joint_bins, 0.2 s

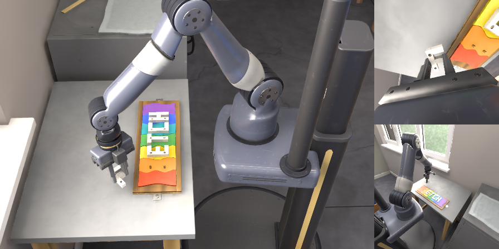R joints -27 42 90 8 51 -116, 443 223 914, -9 8 -99, -67 -74 0, 31. Torso joints 537. Base. Camera 174 1019 1921, 7 -71 -70, -100 -9 0

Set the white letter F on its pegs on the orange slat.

129 118 147 122 125 58 48 128 128 128 128
